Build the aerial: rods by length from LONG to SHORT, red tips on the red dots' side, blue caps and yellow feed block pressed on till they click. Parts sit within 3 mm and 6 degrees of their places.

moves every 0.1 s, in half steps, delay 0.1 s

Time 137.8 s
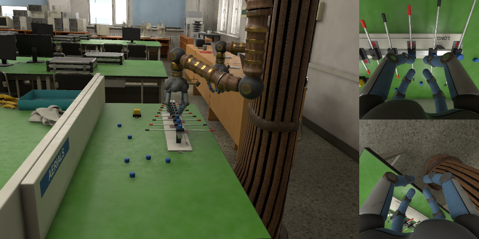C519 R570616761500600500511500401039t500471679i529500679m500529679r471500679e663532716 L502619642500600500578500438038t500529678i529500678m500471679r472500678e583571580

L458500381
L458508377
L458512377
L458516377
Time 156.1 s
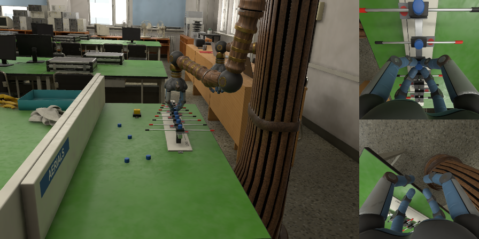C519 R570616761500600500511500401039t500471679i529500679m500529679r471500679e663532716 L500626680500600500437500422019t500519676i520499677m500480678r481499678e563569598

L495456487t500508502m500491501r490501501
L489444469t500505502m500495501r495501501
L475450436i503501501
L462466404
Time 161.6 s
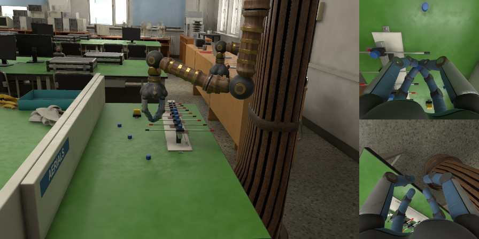C519 R570616761500600500511500401039t500471679i529500679m500529679r471500679e663532716 L476620615499600499438499421012t500515676i516500676m500483677r485500676e572571580

L539486625
L538488623
L538490623
L536492624
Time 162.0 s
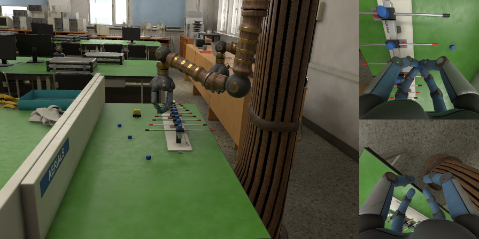C519 R570616761500600500511500401039t500471679i529500679m500529679r471500679e663532716 L484617642499600499438499421012t500515676i516500676m500483677r485500676e569571585

L535496623
L535498623
L534500621
L533502615e475486562
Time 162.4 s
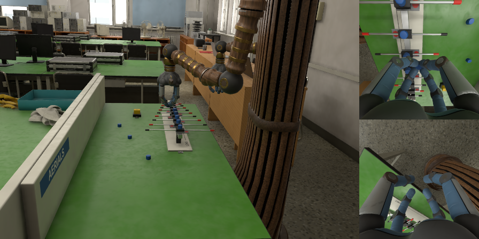C519 R570616761500600500511500401039t500471679i529500679m500529679r471500679e663532716 L492617670499600499438499421012t500515676i516500676m500483677r485500676e563569595

L528506599
L524510583
L516514560
L510516538
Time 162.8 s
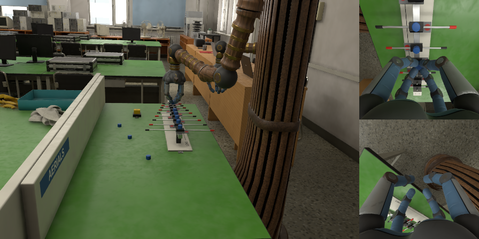C519 R570616761500600500511500401039t500471679i529500679m500529679r471500679e663532716 L497618689499600499438499421012t500515676i516500676m500483677r485500676e558566607

L507514517
L504512502t500465472i452499456m501549455r547501456
L501508497t500469477i457499464m501544463r542501464
L501504497t500473481i462499471m501539470r537501471
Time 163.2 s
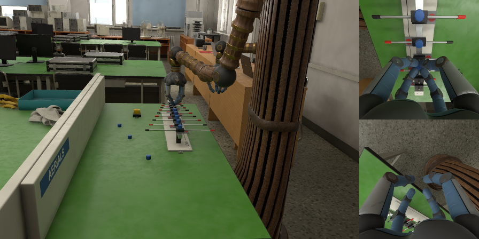C519 R570616761500600500511500401039t500471679i529500679m500529679r471500679e663532716 L499622695499600500438499422012t500515677i516500676m500483677r485500676e557565610

L501502497
hold
hold
hold
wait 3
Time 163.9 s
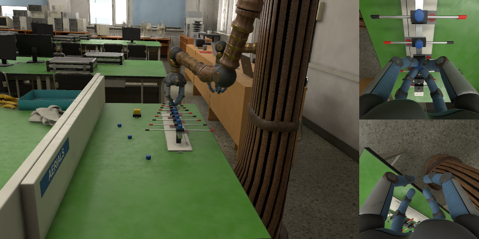C519 R570616761500600500511500401039t500471679i529500679m500529679r471500679e663532716 L499622695499600500438500422012t500515677i516500677m500483677r484500676e558565609

L501498497
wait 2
L502504496499500498500
L502510496
L501512497502502499500
L501512497
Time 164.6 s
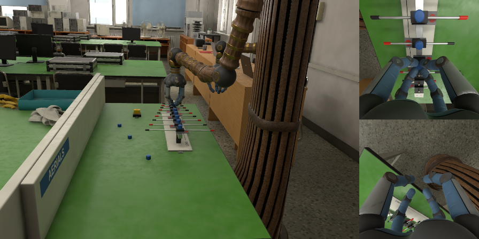C519 R570616761500600500511500401039t500471679i529500679m500529679r471500679e663532716 L499624694500600500438500422012t500515677i516500677m500483677r484500676e557565609

L501510497500500500500
L502508496
L502504496t500471479i460498468m501541467r539502469
L502502496t500468475i455498462m501546461r544502463
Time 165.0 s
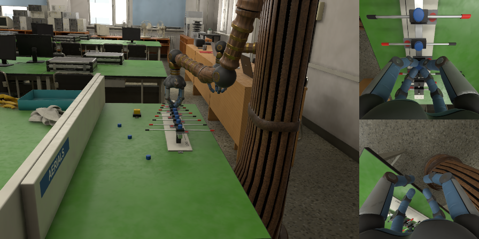C519 R570616761500600500511500401039t500471679i529500679m500529679r471500679e663532716 L499626695500600500438500422012t500515677i516500677m500483677r484500676e557565609

Lt500464471i452498455m501549454r548501456
Lt500463469i450499452m501551451r549501453
Lt500471478i459499467m501542466r540501467
L502502496t500489494i484500491m500516491r515501491
L502504496t500501500i501500500m500500501r499500500
Lt500501500i501500500m500499500r499500500
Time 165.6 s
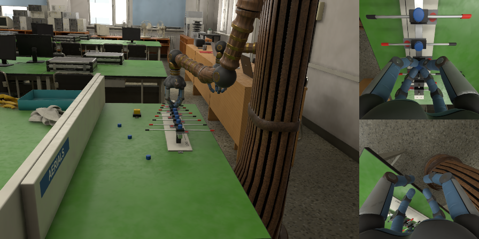C519 R570616761500600500511500401039t500471679i529500679m500529679r471500679e663532716 L499626694500600500438500422013t500515677i516500677m500483677r484500677e558565609

Lt500502499i501500499m500499499r499500499
Lt500502499i501500499m501499499r499500499
L502498499t500506500i506500500m501495500r495500500
L502488499t500509501i509500501m501490500r490500501
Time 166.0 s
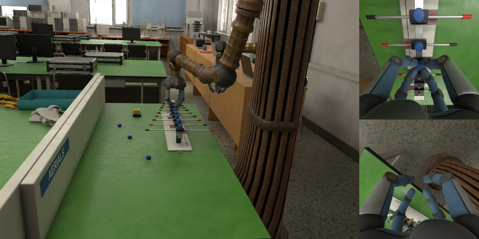C519 R570616761500600500511500401039t500471679i529500679m500529679r471500679e663532716 L499627694500600500438500422018t500518677i518500677m499480677r481500677e558565609

L501474497t500508502i509500502m500491501r490500502
L497462486t500505501m500495501r494500501
L494458469t500503501r498500501
L489464435
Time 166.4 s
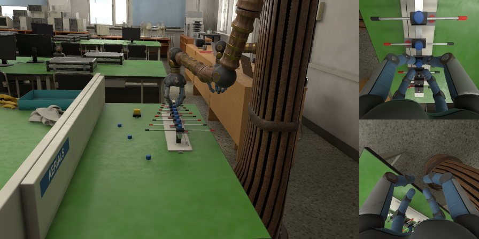C519 R570616761500600500511500401039t500471679i529500679m500529679r471500679e663532716 L499622693500600500437500422037t500528678i528500678m500471678r471500678e558566608

L483474404m500500501
L478486384
L476494373
L474502370
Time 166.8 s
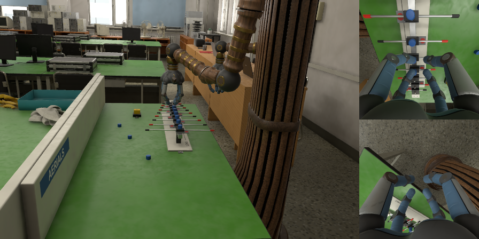C519 R570616761500600500511500401039t500471679i529500679m500529679r471500679e663532716 L495616678500600500438500422039t500529679i528500678m500471679r471500679e562568598

L475506371
L475508371
L475512371
L475516371
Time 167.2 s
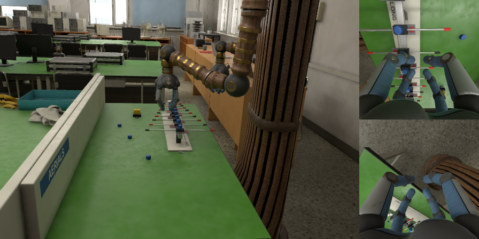C519 R570616761500600500511500401039t500471679i529500679m500529679r471500679e663532716 L490617651500600501437501422039t500529679i528500678m500471679r471500679e570571586

L475520371
L475522371
L474524372
L475528374e516498475
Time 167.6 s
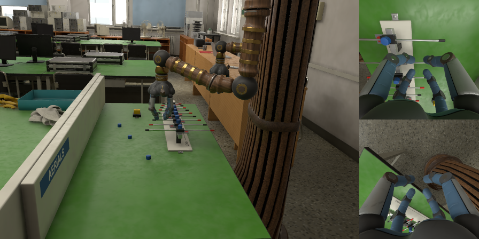C519 R570616761500600500511500401039t500471679i529500679m500529679r471500679e663532716 L484621623501600501437501422039t500529679i528500678m500471679r471500679e576571578

L476534376e511498478
L478540379
L479546381
L480552396
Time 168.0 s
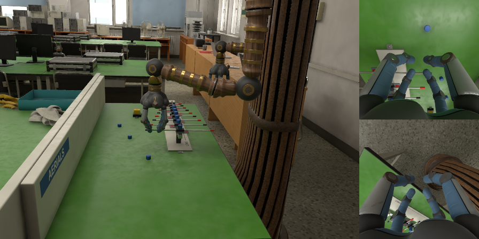C519 R570616761500600500511500401039t500471679i529500679m500529679r471500679e663532716 L478629592501600501437501422039t500529679i528500678m500471679r471500679e579571574

L483556413
L489556440
L495554466
L497540486
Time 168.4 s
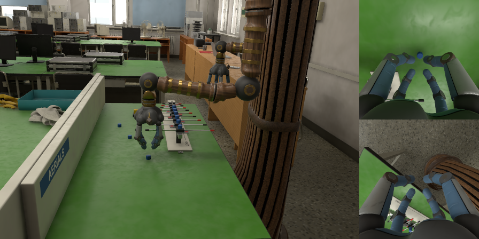C519 R570616761500600500511500401039t500471679i529500679m500529679r471500679e663532716 L474641573501600501437501422039t500529679i528500678m500471679r471500679e577571574

L498524497
L501510502
hold
L502500499
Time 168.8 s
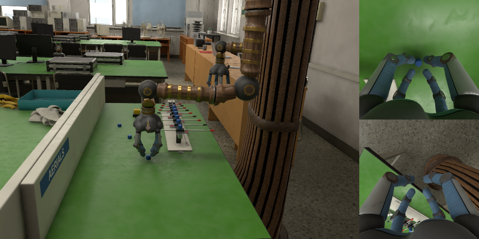C519 R570616761500600500511500401039t500471679i529500679m500529679r471500679e663532716 L473647571501600500438501422039t500529679i528500678m500471679r471500679e577571574

hold
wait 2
L500500500
L498500501
hold
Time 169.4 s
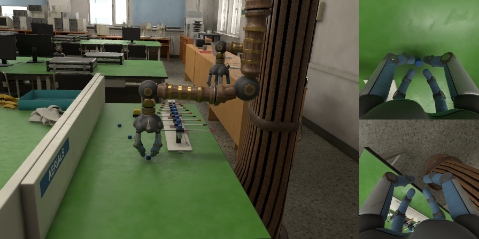C519 R570616761500600500511500401039t500471679i529500679m500529679r471500679e663532716 L473647571500600500438500422039t500529679i528500678m500471679r471500679e577571574

hold
hold
L504514502t500495500i495500500m500506499r505500500
L505528504t500489500i490500500m500512499r511500500
L504524502t500488500i489500500m500512500r512500500
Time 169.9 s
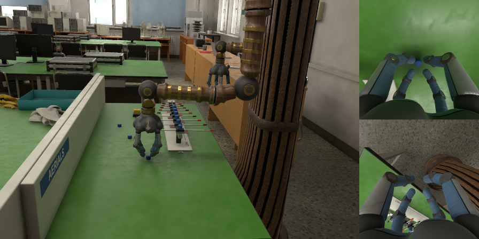C519 R570616761500600500511500401039t500471679i529500679m500529679r471500679e663532716 L473648572500600500438500422036t500528679i528500679m500472679r472500679e577571574

L502510499t500495498i492500497m500508497r508500497
Lt500482490i473500484m500527484r527500484
Lt500471479i459500468m500541467r540500468
Lt500463470i450500453m501550453r549500454
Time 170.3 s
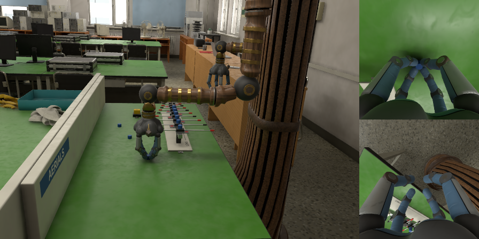C519 R570616761500600500511500401039t500471679i529500679m500529679r471500679e663532716 L474652572501600500438500422016t500518678i518500678m500482678r482500678e577571574

L502498499t500467475i455500461m501545461r544500462
L502486499t500473481i461500470m501539470r538500471
L502468503i462500470m501538470r537500471
L504442519
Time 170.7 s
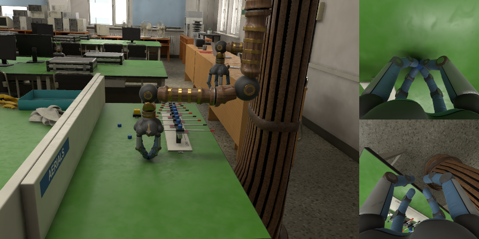C519 R570616761500600500511500401039t500471679i529500679m500529679r471500679e663532716 L474651572500600500438500422012t500516677i516500677m500484677r484500677e577571574

L507422540t500471479i459500467m501541467r539500468
L513418571t500468476i455500461m501545461r544500462
L519424599t500465472i451500455m501549454r547500456
L523436618t500463470i450501452m501550451r549500453
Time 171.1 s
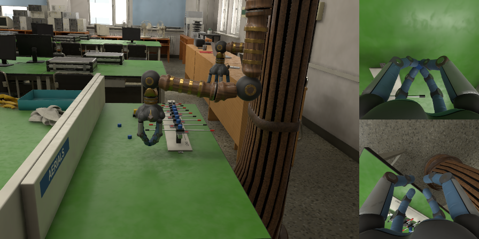C519 R570616761500600500511500401039t500471679i529500679m500529679r471500679e663532716 L475635581500600500438500422012t500516677i516500677m500484677r484500676e579571573

L524448627
L524458631
L525466633502500499500
L525472633
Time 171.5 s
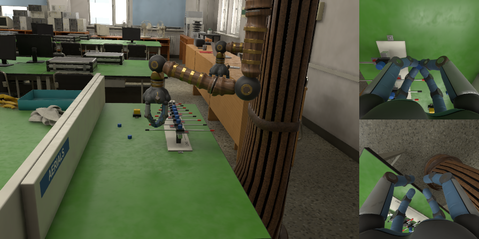C519 R570616761500600500511500401039t500471679i529500679m500529679r471500679e663532716 L480623608500600499438499422012t500516677i516500677m500484677r485500676e577571576

L523476634
L524480636
L524484636
L525488633
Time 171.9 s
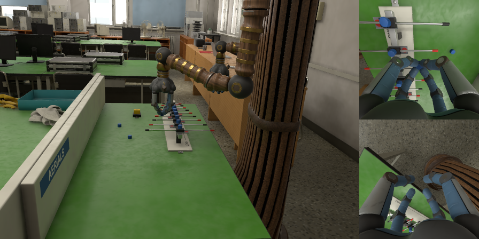C519 R570616761500600500511500401039t500471679i529500679m500529679r471500679e663532716 L485618638500600499438499422012t500516677i516500677m500484677r485500676e571571583

L525490633
L525492633
L525496633e464486571
L524500631e467482576
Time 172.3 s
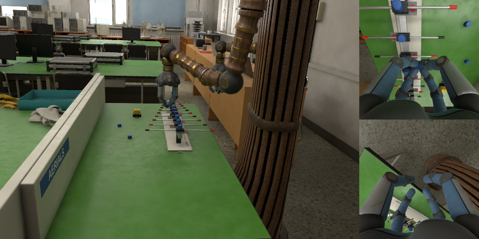C519 R570616761500600500511500401039t500471679i529500679m500529679r471500679e663532716 L490616668500600499438499422012t500516677i516500677m500484677r485500676e562569596

L523502630e470476577
L520504613
L519508595
L514514570
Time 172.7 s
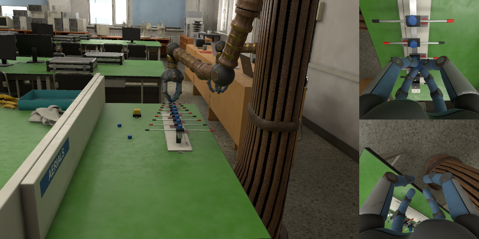C519 R570616761500600500511500401039t500471679i529500679m500529679r471500679e663532716 L495617696500600499438499422012t500516677i516500677m500484677r485500676e555564613

L508516546
L503516521
L500514504
L501510497t500465472i452501456m502548455r547501457
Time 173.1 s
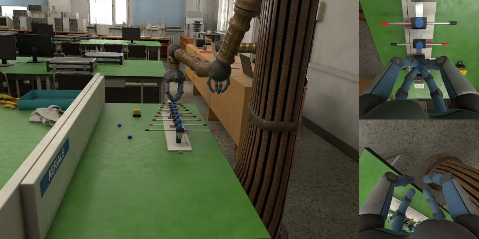C519 R570616761500600500511500401039t500471679i529500679m500529679r471500679e663532716 L497621707500600499438499422012t500516677i516500677m500484677r485500676e553561620

Lt500469477i457501464m502543463r542501465
Lt500473481i462501470m502538470r536501472
hold
L502500499
hold
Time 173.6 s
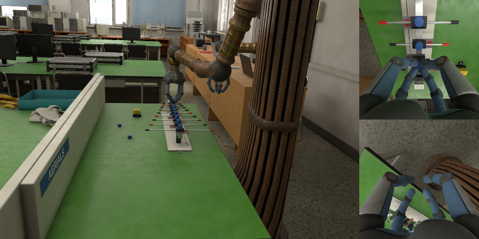C519 R570616761500600500511500401039t500471679i529500679m500529679r471500679e663532716 L497622707500600500438500422012t500516677i516500677m500484677r484500677e553561619

hold
L501498497
hold
L502498495
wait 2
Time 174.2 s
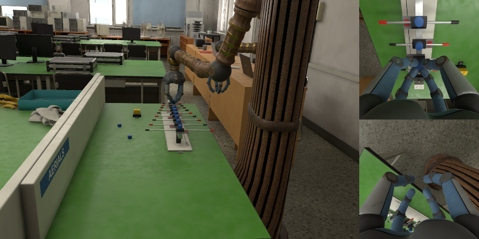C519 R570616761500600500511500401039t500471679i529500679m500529679r471500679e663532716 L497622707500600500438500422012t500516677i516500677m500484677r484500677e553561619

L502498499
hold
L502502499
L502508499
L502512499
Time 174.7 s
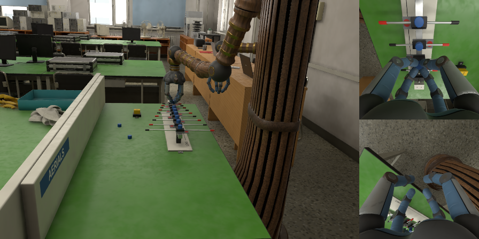C519 R570616761500600500511500401039t500471679i529500679m500529679r471500679e663532716 L497623707500600500438500422012t500516677i516500677m500484677r484500677e553561619

L502512499
L501510497
L501510497
L501508497
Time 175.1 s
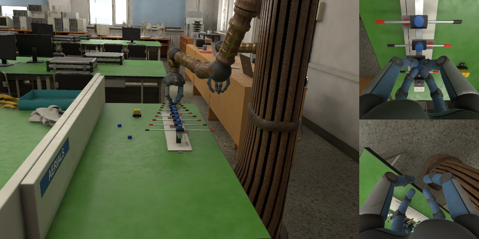C519 R570616761500600500511500401039t500471679i529500679m500529679r471500679e663532716 L497625707500600500438500422012t500516677i516500677m500484677r484500677e553561619

hold
hold
hold
L502502499t500486492i479501487m501521487r520501488
R501496497 L502504499t500501500i499500500m500501500r501500500
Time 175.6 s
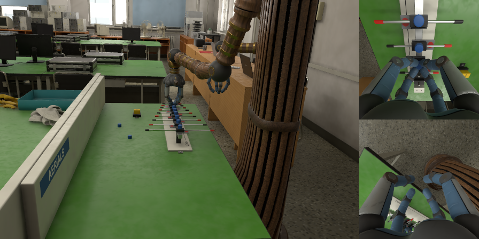C519 R570616761500600500511500401039t500471679i529500679m500529679r471500679e663532716 L497626707500600500438500422013t500516677i516500677m500484677r484500677e553561619

R501486497 Li501500500m500499500r499500500
R499476494 Lt500501499i501500499m500499499r499500499
R484470479 Lt500501499i501500499m500499499r499500499
R463470459500502500500 L501498497t500502499i502500499m500498499r498500499
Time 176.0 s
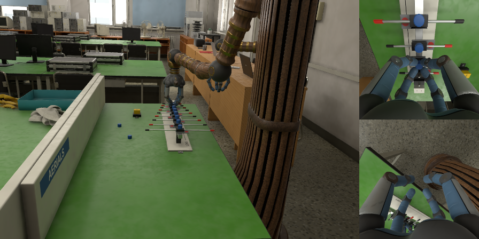C519 R570614760500600500511500401039t500471679i529500679m500529679r471500679e663531716 L497627708500600500438500422017t500519678i519500678m500482678r482500677e553561619

R439478433500504500500e463540500 L501486497t500508501i508500501m500491501r492500501
R422488415500506500500e446554498 L500474496r491500501
R410494406500510500500e432564497 L496472489r493500502
R407498401499514498500e421568494 L489476476t500502501i503500501m500497501
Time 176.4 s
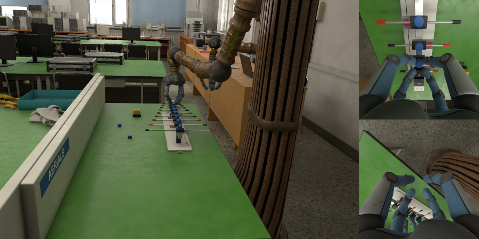C519 R557609748500600500508500400039t500471679i529500679m500529679r471500679e657539716 L497624707500600500438500422031t500526678i525500678m500475678r476500677e553561619

R407504401499518498500 L476482454
R407506401500520500500 L461486428
R409508400498520501500 L449488402
R409510400498518501500 L442486386r499500500
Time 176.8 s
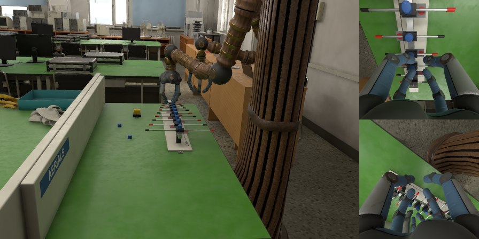C519 R537610727501600501495501400039t500471679i529500679m500529679r471500679e639553714 L492620698500600500438500422036t500528679i528500679m500472679r472500679e553563614

R409512400498518501500 L444488377
R410512402500520500500 L448490376
R408514403500520500500 L454490374
R408516403499518503500 L458492372
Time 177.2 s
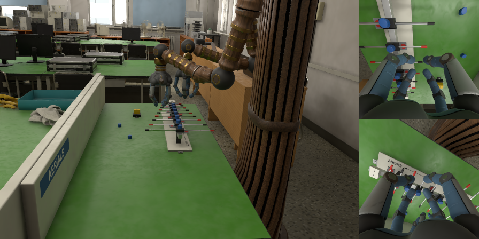C519 R513613702501600501478501402039t500471679i529500679m500529679r471500679e617564710 L478617669500600501438501422036t500528679i528500679m500472679r472500679e555566602

R411518403499518503500 L463492369
R411520403498520501500 L469492368
R410522402498520501500 L477492366
R410522402498520501500 L486494365
